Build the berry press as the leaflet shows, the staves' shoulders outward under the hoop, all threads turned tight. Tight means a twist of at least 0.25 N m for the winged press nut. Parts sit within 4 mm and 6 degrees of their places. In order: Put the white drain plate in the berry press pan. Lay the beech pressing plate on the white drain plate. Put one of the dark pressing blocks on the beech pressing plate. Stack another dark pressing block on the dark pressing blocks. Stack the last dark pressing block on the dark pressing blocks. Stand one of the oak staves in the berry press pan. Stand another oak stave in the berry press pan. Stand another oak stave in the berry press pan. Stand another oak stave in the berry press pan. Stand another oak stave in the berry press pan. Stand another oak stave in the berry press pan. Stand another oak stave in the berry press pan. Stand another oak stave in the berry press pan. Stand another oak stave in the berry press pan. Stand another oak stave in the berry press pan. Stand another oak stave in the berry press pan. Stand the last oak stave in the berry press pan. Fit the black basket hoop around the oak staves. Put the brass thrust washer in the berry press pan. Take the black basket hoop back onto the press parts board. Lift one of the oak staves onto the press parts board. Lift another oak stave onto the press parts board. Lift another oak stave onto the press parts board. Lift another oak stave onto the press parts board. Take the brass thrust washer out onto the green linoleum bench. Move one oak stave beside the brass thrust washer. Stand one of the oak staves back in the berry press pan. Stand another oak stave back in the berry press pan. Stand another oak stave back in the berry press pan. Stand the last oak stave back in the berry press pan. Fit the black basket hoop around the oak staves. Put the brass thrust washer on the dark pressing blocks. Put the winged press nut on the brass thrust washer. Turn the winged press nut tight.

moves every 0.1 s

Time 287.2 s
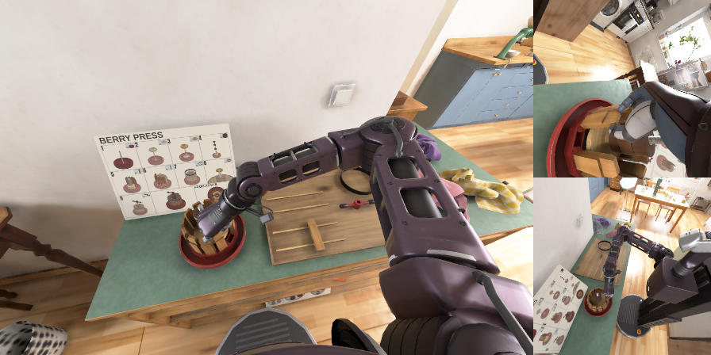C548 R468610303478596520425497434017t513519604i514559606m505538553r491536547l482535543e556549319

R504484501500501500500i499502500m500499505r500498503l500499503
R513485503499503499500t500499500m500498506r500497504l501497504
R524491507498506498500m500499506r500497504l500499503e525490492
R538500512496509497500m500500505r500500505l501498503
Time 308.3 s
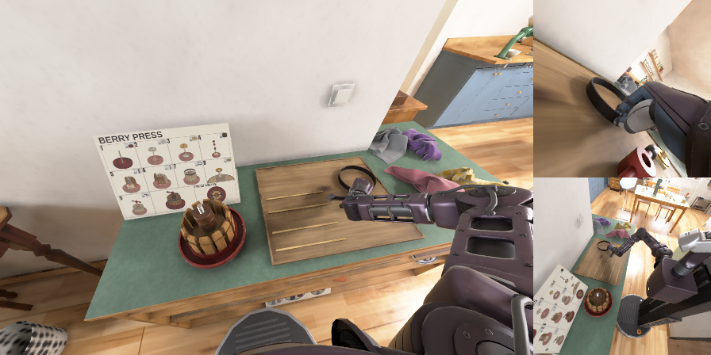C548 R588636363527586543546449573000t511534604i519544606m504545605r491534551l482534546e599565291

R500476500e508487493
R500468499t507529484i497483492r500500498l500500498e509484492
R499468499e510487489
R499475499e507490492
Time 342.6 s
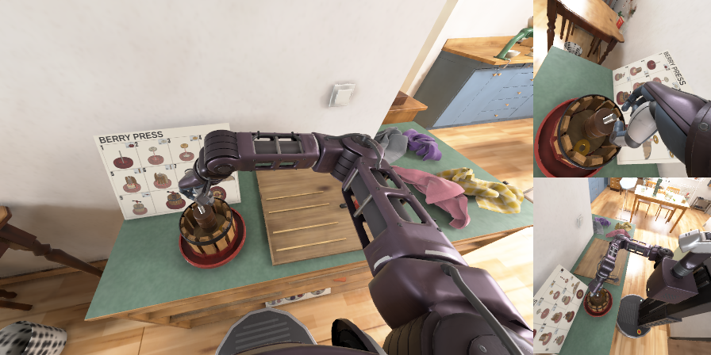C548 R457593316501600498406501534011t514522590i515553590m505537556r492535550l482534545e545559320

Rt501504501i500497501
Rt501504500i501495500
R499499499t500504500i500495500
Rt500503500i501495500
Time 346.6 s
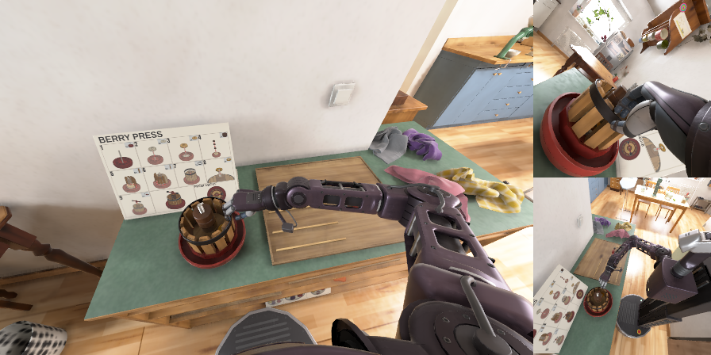C548 R477610316448585506415449493013t513526605i520552605m505552605r492533555l482533550e583578301

R498504499
R499504499
R499505500
R499505500e500498501
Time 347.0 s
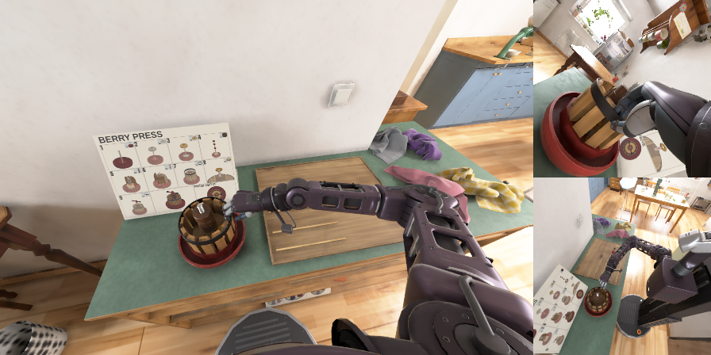C548 R477611316448585506415448493013t513526605i520553605m505551604r492533555l482533550e583579301

Ri500499500
R499503499m500502502
Rm500503502
hold
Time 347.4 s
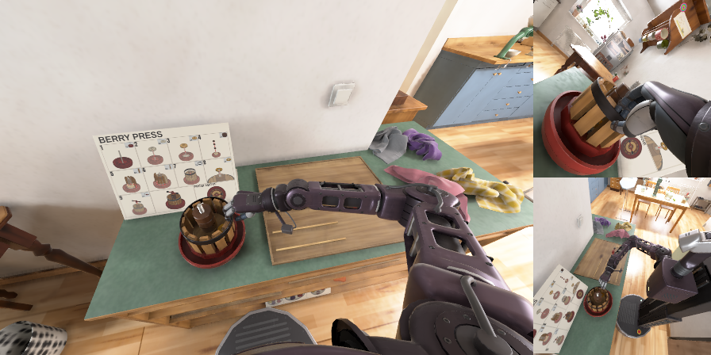C548 R477612316448585506415448493012t513526605i520552605m505550605r492533555l482533550e583578302

Rt500503500i500498501
Rt500506500i500496501m500502501
R496501499i500495500m500501501
R495501499t500506500i500493500
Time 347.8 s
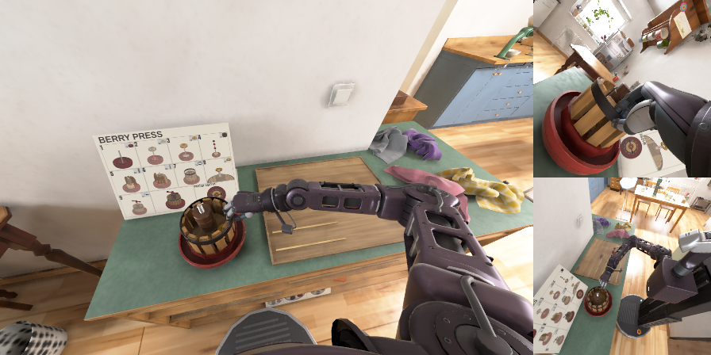C548 R477612316448585506415448493008t513530605i520550606m505550605r492533555l482533550e583578302

R495501499t500505500i500499499
R496502499t500503499i500497499m500501501
R496502499t501515493i498492496m500496498r500501499l500500499
Rt503525487i497486494m500491496r500500497l500500498
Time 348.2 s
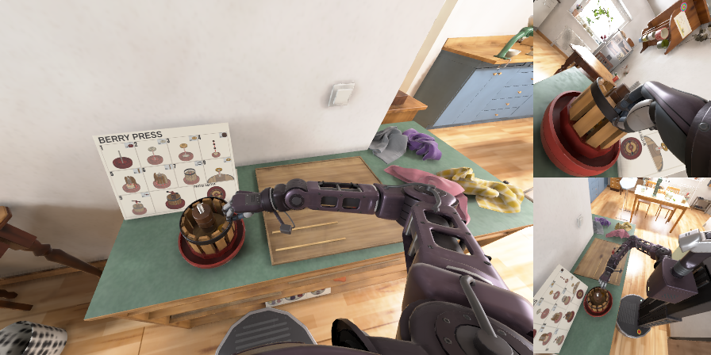C548 R476612316448585506415448493001t513533605i520547606m505547604r492534555l482533549e582578302

Rt504531482i496484492m500489494l501500498
R497500499t504529484l501501498
R497498498r500500498l501501498
R497496497i493486494r500500498
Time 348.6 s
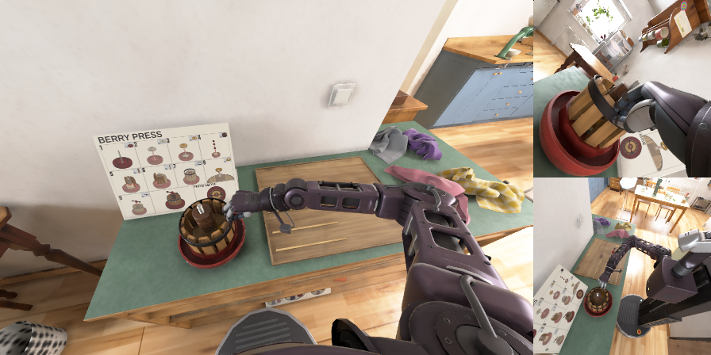C548 R476612316448585506414449493000t514534604i524544605m507547603r492533552l483534547e582578302

R497494496r500500498l500500498
R497492497
R498491497i492486493r500500498l500500498
R499490498
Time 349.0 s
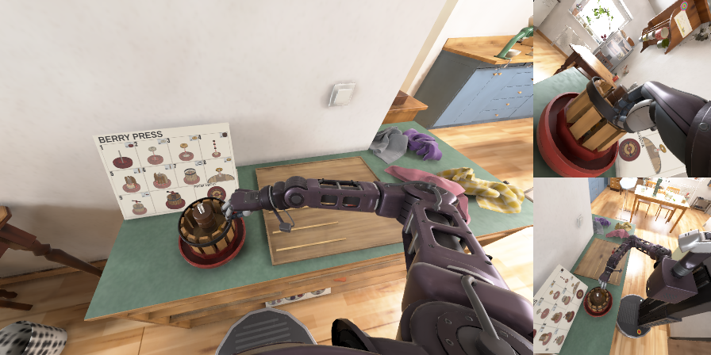C548 R476609316449586506414449493000t514535604i523545605m508547604r492533550l482534545e582577302

R499489498t504527485r500501498
R499489499t504519492i498488495m497492496l500501499
R499489498m497491496
R499491498t506521490i499487494m497489494r500501499
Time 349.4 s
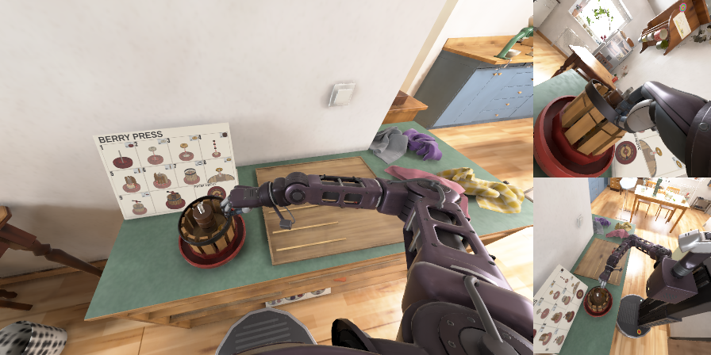C548 R476606316449586506414449493000t511535604i519547606m507548605r492534548l482534543e583575303

Rt507524487i498485493m498487493l500501499
Rt507526485i496483491m498485491
Rr499501499
Ri492483492
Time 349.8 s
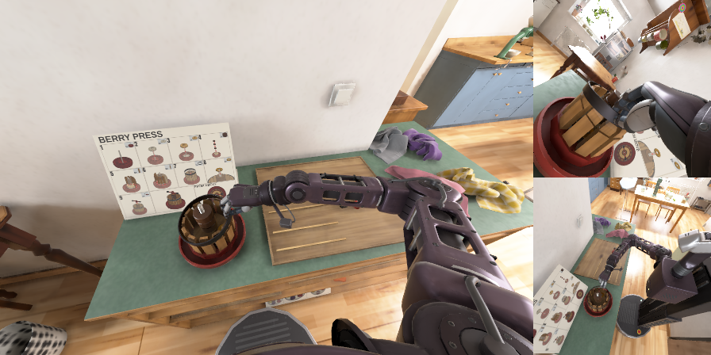C548 R476605316449586506414449493000t513536603i524546605m505549605r492535547l482535543e583575303

hold
R497499500
R495499502
R495499503499500502500
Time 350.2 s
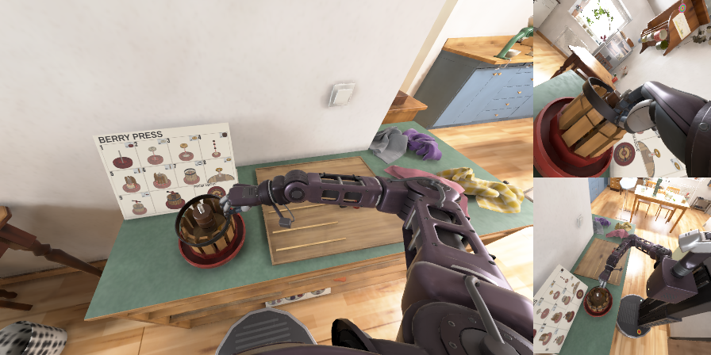C548 R475605316449586506414449493000t511536603i521545605m504549605r491536547l482535542e582575304

R496499501499499504500t508526485m500484490r500501500
R498498500498499507500
R499495499497500508500
R500493499496500509500
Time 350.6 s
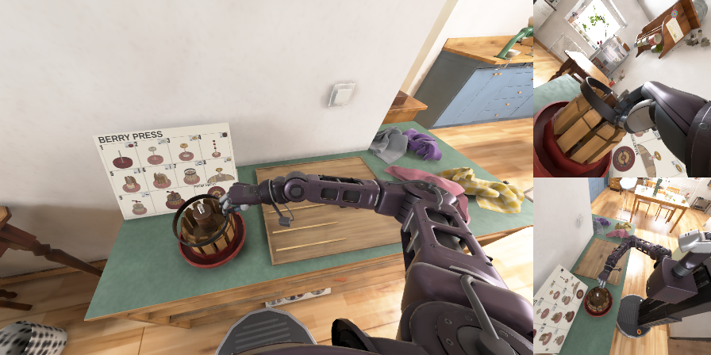C548 R474604317443582503418443494000t512536603i521545605m506549605r491536547l482535542e582577302

R500491499497500508500
R500490499
R499488499
R499487499500500501500e501490504
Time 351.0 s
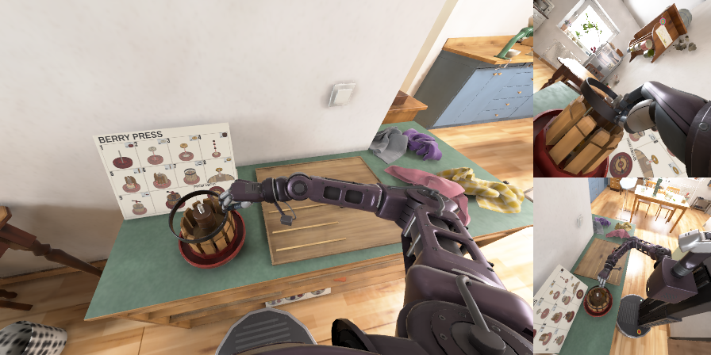C548 R474600317437578501422437495000t512536603i521545605m507549605r491536547l482535542e583579301

R499488498t508526486m498483489e501491503
R499492499
R499496499
hold
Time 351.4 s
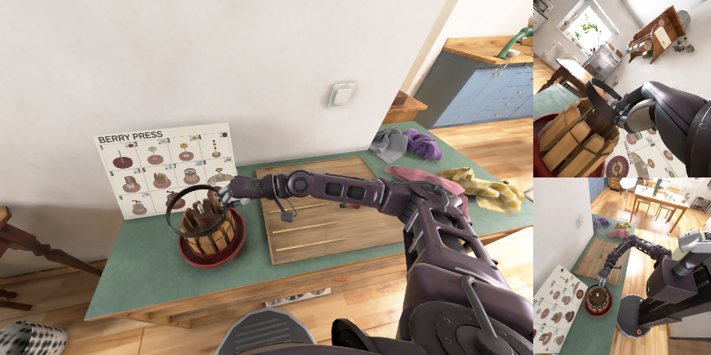C548 R474597317437578501422437495000t512536603i521545605m503548605r491536547l482535542e583577302

hold
hold
R502496499
R504492499
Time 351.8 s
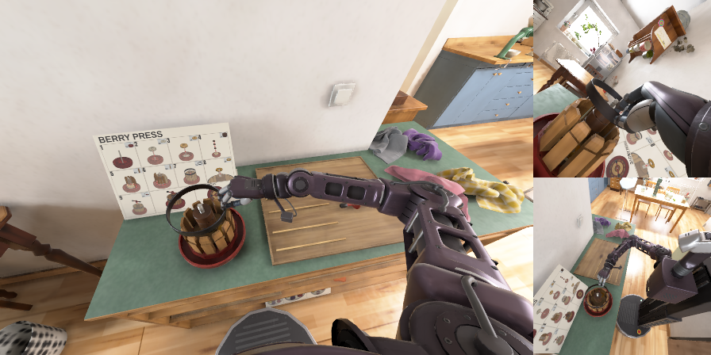C548 R475597317437578501422437495000t512535603i521545605m503548604r491536547l482535542e584577302

R509484499
R513478500
R519474503500502500500
R525476506500504500500
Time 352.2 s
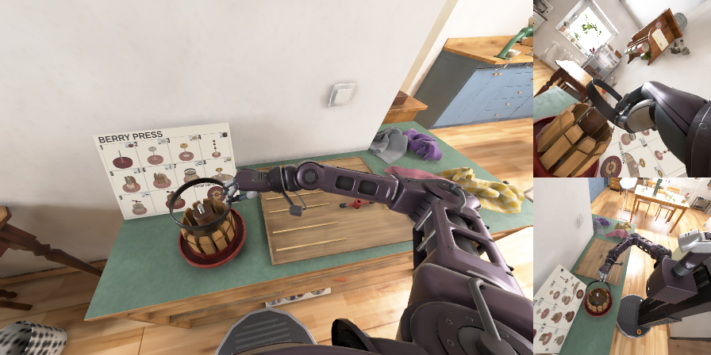C548 R480590318437578502422437496000t512535603i521545605m503548604r491536547l482535542e588573300

R533485512500508500500t509526485i495483491
R539498516499510499500
R546513521499513499500
R549525524499514499500e526501466
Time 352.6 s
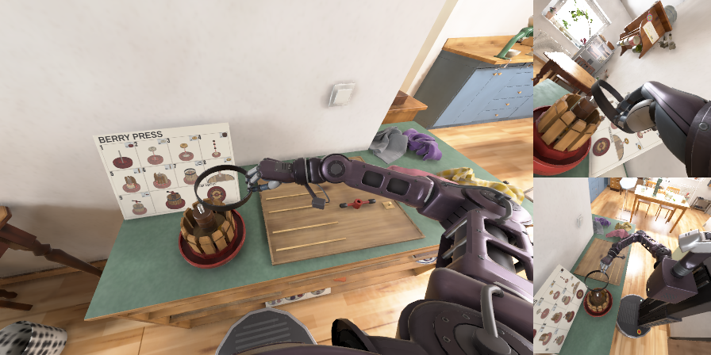C548 R494588324439579509421438506000t514536603i518547605m503546604r491536547l482535542e598570291

R550533528499515499500t506525486e521502469
R548534531500515499500t504525487m501488492
R544534536500515499500
R541534540499515498500t500525487m501492494
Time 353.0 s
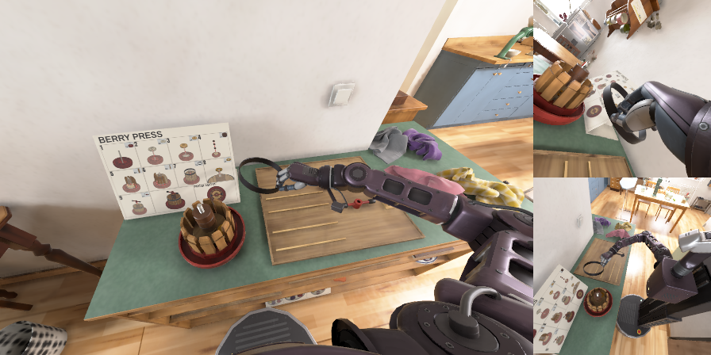C548 R514601337443580520424439522000t519536603i518547606m504542602r491536547l482535542e604572280

R536534545499515498500
R532534547499515499500t497524487
R529537546500515499500
R526539543500514499500t496524487
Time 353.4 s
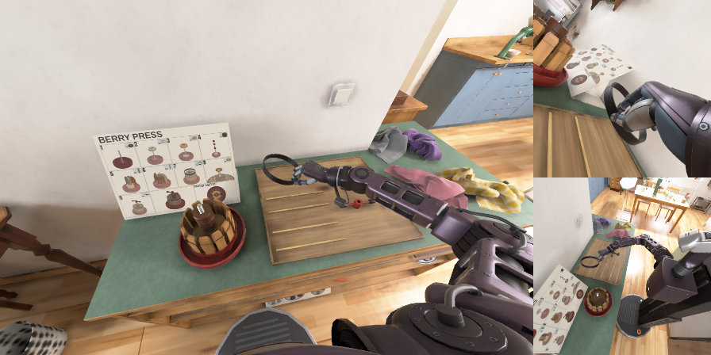C548 R527615355449581529429441538000t519536603i518547606m502542601r491536547l482535542e601579281

R521540534500511499500e482524509
R515538526500508499500t495524487e481523508
R508532515500505499500
R502525507t494524486
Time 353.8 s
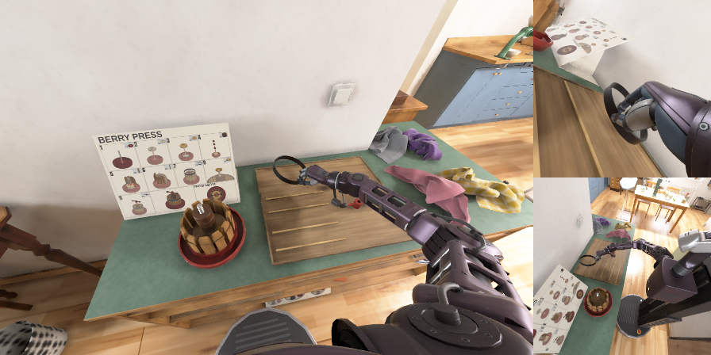C548 R534630366453582534433442547000t518536603i518547606m502542601r491536547l482535542e594588283

R499516502
R498509500t493524487i498480490e493512498
hold
R499501499501501500500t492524487m502491495
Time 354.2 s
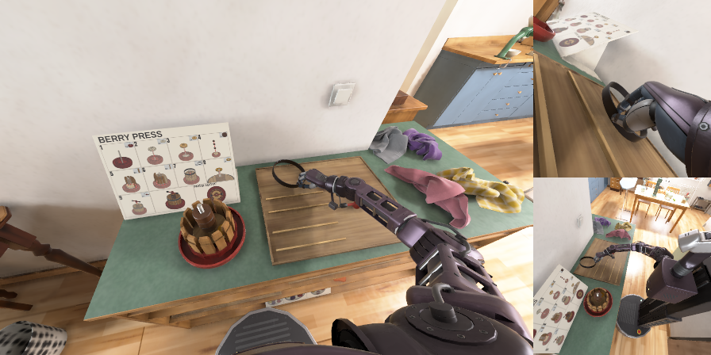C548 R534635367454582534433443547000t517536603i518547606m502543601r491536547l482535542e591593283

hold
Ri497481491m501491495
R499498499t492525486i497482491m497495497
hold
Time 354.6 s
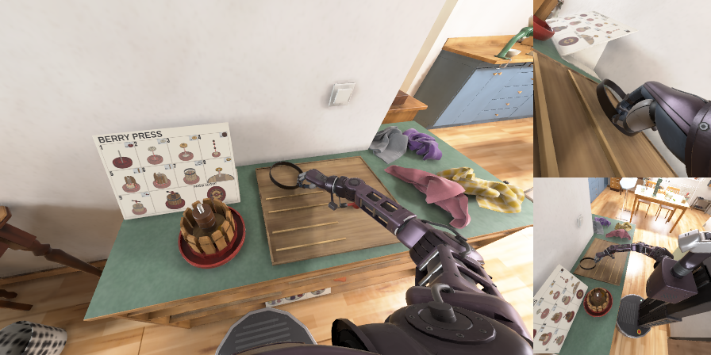C548 R535635367454582535433443547000t515536603i520546605m506546603r491536547l482535542e591593283

Rm498491494
R499498499t496522488i496483492m499485491
Rt505518491m499483489
hold
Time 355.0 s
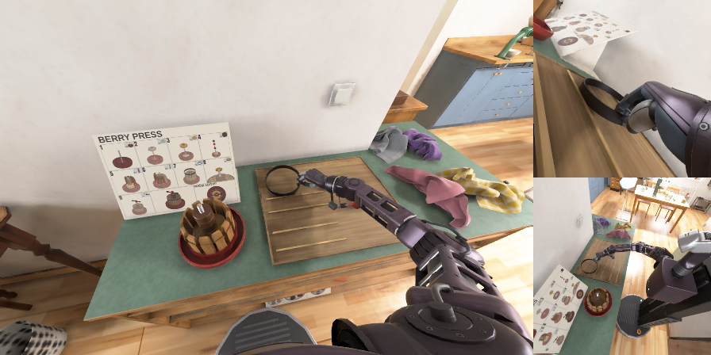C548 R535634367454582535434442548000t504539601i521543604m505549604r491536547l482535542e592593283

Rt509518492i496487493m500483490
hold
Rt510519491i496486492m499484490
R500499498
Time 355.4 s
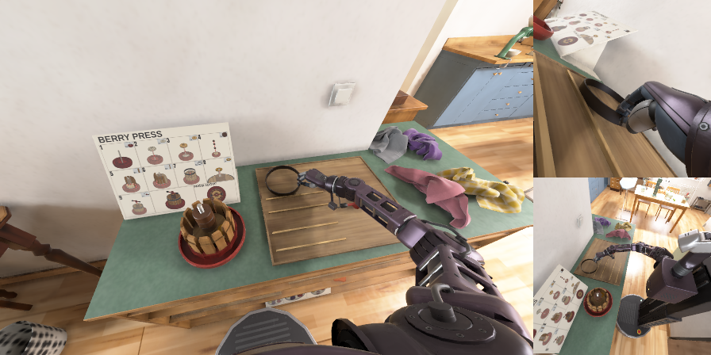C548 R535635367454582535434442548000t504538602i519543604m505548604r491536547l482535542e591593283

R500500498498499502500t512520491
R499502498496499503500
R499503499495499503500t512520490
R499503499495499503500
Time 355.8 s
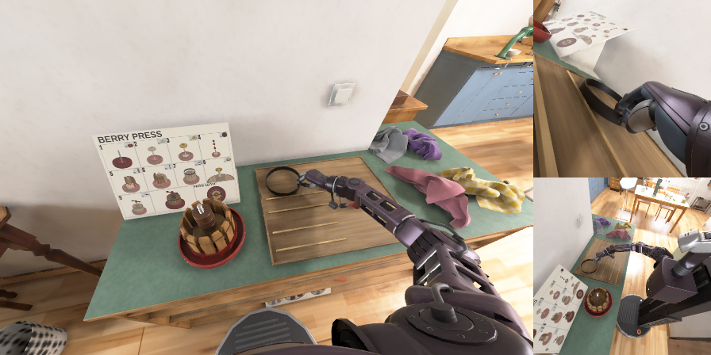C548 R535636367452582531435443550000t505538602i521543604m505548604r491536547l482535542e591593283

R499503499496499503500t513521490i495485492m499484489
R499502498496499503500
R500503498496499503500t514521490
R499502499496499503500t508511496i499491496m499491495
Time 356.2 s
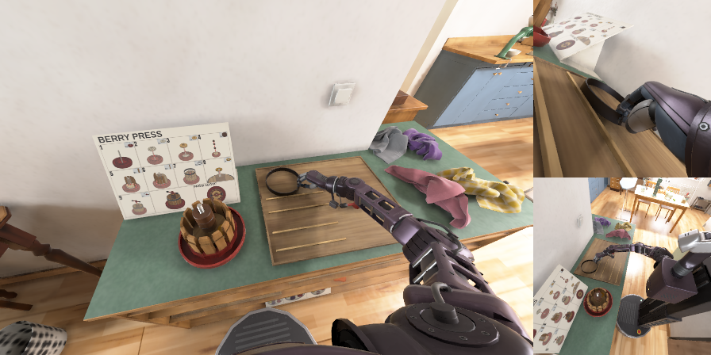C548 R535637367449582526437444553000t506538602i518544605m506548604r491536547l482535542e589594285

R499501499t499500500i501498499m499500500
Rt500498500i502501500m500502500
R500499499500500500500t500496500i501504500m500504500
Rt501495500m500504499
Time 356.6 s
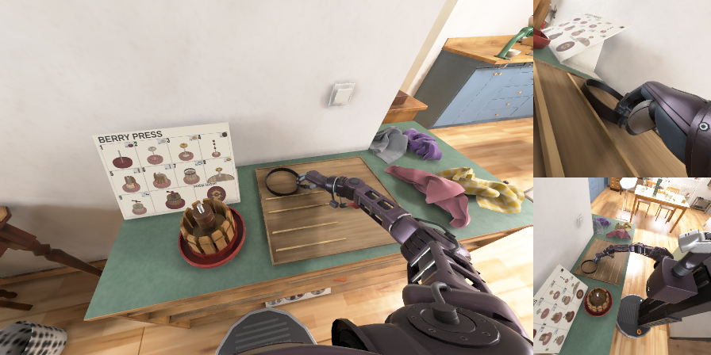C548 R535637367447582524437444554000t505536602i520546605m505551605r491536547l482535542e588594285

Ri500503499
Rt502496501i500503500m500501500r500499501l500499501
Rt504495502i500503501m500499501r500500503l501498502
Rt505495502i500503501r500499504l500499503
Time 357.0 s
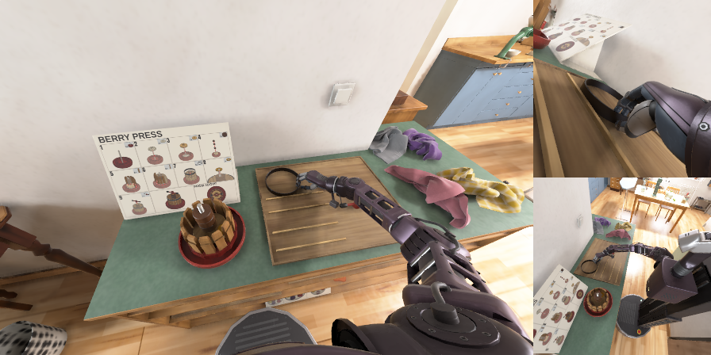C548 R535637367447582524437444554009t508530603i520551605m505553605r491536549l482534544e588594285

Rt505496501r500499502l500499503
Rt504496501r500498503
Rt503496501r500498503
R499500499l501500501
Rt501496501r500500502l501500501
